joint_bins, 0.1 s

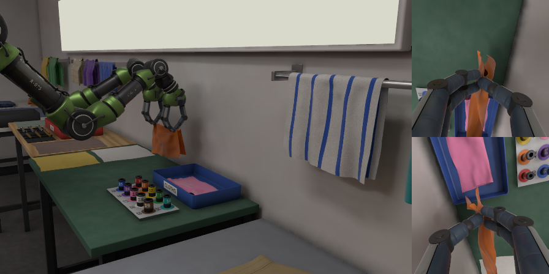R joints -6 36 90 -9 -86 -169, 701 -164 209, 0 -1 -100, -99 13 0, 0, tips 0 -4 142, 12 9 145, -12 12 145. L joints -21 40 81 -13 -83 -163, 702 19 208, 1 0 -100, 100 -1 1, 0, tips 0 5 143, 12 -8 145, -12 -7 145. Torso joints 647. Base. Camera 18 -1440 487, 53 82 -21, 84 -54 0

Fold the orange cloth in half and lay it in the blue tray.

128 128 128 128 128 128 0 128 128 128 128 128 128 128 128 128 128 128 128 128 127 128 0 128 128 128 128 128 128 128 128 128 128 128 108 128
